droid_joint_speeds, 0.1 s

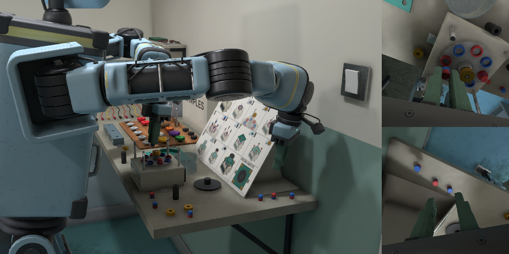R joints 108 23 -115 60 -63 77 81, 575 -200 123, -10 11 -99, -77 -63 1, 30. L joints 110 34 -108 126 98 -73 -81, 299 109 127, -14 -4 -99, 19 -98 1, 13. Torso joints 507. Base. Camera -45 -1129 529, 34 90 -27, 93 -36 1

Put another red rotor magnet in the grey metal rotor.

[-0.47, -0.18, 0.12, -0.56, 0.16, -0.16, -0.01, 0.73, 0.00, 0.00, 0.00, 0.01, 0.00, 0.00, 0.01, 0.91, 0.000, 0.000, 0.000, 0.00]
